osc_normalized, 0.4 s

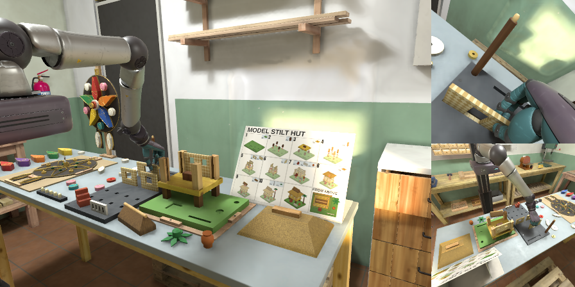R 663 205 60, -1 0 -100, 100 -2 -1, 6, tips 15 33 125, 24 54 126, 7 53 126, -10 40 66, -22 39 60. Base. Camera -244 -718 455, 82 53 -23, 54 -84 -4

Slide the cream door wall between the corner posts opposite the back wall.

[0.002, -0.001, 0.070, 0.000, 0.000, 0.000, 1.00, 0.007, 0.062, -0.020, -0.008, -0.030, -0.011, -0.004, -0.028, -0.011, 0.001, 0.000, -0.029, 0.007, 0.008, -0.018, 0.000, 0.000, 0.000]
